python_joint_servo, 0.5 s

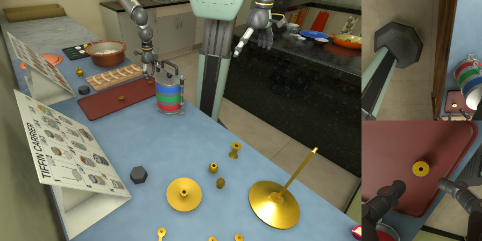R joints 94 56 -126 124 -61 -15 -26, 378 -275 928, 0 1 -100, -100 1 0, 39, tips 0 -29 145, 23 103 129, 0 27 147, -23 103 129. L joints 136 45 -127 123 -71 25 -53, 448 243 1182, -1 0 -100, 83 -56 0, 126, tips 0 85 139, 23 -84 140, 0 -84 140, -23 -84 140. Torso joints 865. Base. Camera 1237 248 1456, -70 -26 -67, -37 93 2
right.servo_j([1.643, 0.974, -2.196, 2.162, -1.056, -0.269, -0.455])
right.gripper.move(0.039)
right.move_thumb(0.000, -0.029, 0.145)
right.move_index(0.023, 0.103, 0.129)
right.move_middle(0.000, 0.027, 0.147)
right.move_ring(-0.023, 0.103, 0.129)
left.servo_j([2.370, 0.788, -2.221, 2.142, -1.247, 0.432, -0.918])
left.gripper.move(0.126)
left.move_thumb(0.000, 0.085, 0.139)
left.move_index(0.023, -0.084, 0.140)
left.move_middle(0.000, -0.084, 0.140)
left.move_ring(-0.023, -0.084, 0.140)
torso.move(0.865)
base.move(0.000, 0.000, 0.000)

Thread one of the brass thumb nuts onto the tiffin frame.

right.servo_j([1.552, 0.968, -2.150, 2.114, -1.051, -0.306, -0.500])
right.move_index(0.023, 0.102, 0.129)
left.servo_j([2.368, 0.788, -2.221, 2.141, -1.246, 0.430, -0.918])
left.move_thumb(0.000, 0.086, 0.138)
left.move_index(0.023, -0.085, 0.140)
torso.move(0.866)
